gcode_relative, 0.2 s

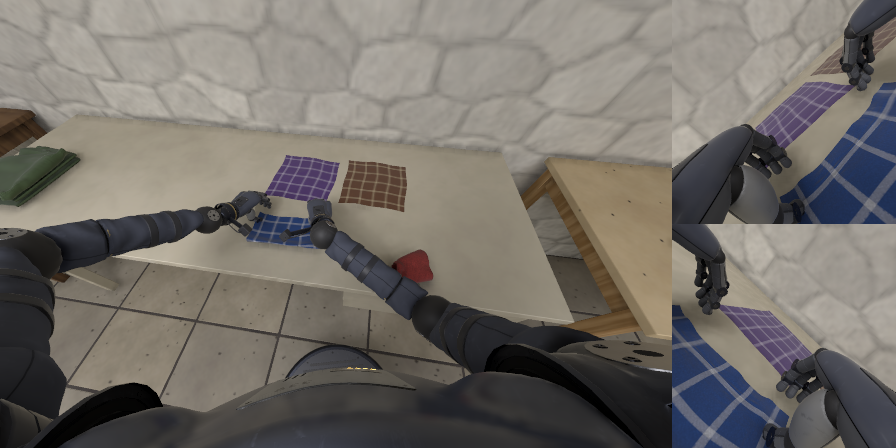R 594 26 826, 36 3 -93, 93 8 36, 39, tips 16 16 124, 21 70 125, 4 70 125, -13 71 121, -28 73 109. L 637 206 826, 31 -19 -93, -80 48 -36, 39, tips 15 -17 124, 21 -70 126, 4 -70 125, -13 -71 121, -28 -73 109. Base. Head -5 55. Camera 121 -6 1453, 57 -5 -82, -9 -100 0

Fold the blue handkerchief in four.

T1 G91 G1 X6.3 Y-0.7 Z4.3 A0.0 B1.1 C0.1 S43.3
T1 M100 (index) 0.0 1.0 0.0
T1 M100 (middle) 0.0 1.4 0.0
T1 M100 (ring) 0.0 1.7 0.0
T1 M100 (little) 0.0 1.0 0.0
T2 G91 G1 X6.3 Y-2.2 Z4.3 A0.7 B1.1 C0.0 S44.3
T2 M100 (index) 0.0 -1.7 0.1
T2 M100 (middle) 0.0 -1.6 0.0
T2 M100 (ring) 0.0 -1.7 0.0
T2 M100 (little) 0.0 -0.9 0.0
